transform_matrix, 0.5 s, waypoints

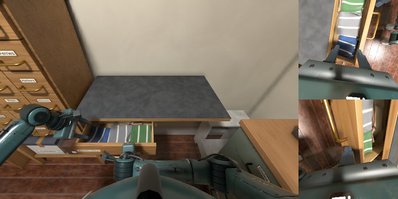R 375 84 802, 61 3 -79, 79 5 61, 0. L 432 289 903, 32 -34 -89, -94 1 -34, 54. Base. Head 0 42. Camera 112 0 1380, 74 0 -67, 0 -100 0
right matrix: -0.059 0.789 0.612 0.375 0.998 0.050 0.032 0.084 -0.005 0.613 -0.790 0.802; gripper: 0.000
left matrix: -0.121 -0.939 0.323 0.432 -0.942 0.006 -0.335 0.289 0.313 -0.345 -0.885 0.903; gripper: 0.054
base: 0.000 0.000 0.000
head: 0.001 0.735

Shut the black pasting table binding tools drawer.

right matrix: -0.038 0.739 0.673 0.414 0.999 0.029 0.024 0.085 -0.002 0.673 -0.740 0.798; gripper: 0.001
left matrix: -0.120 -0.939 0.322 0.432 -0.942 0.006 -0.336 0.288 0.313 -0.344 -0.885 0.903
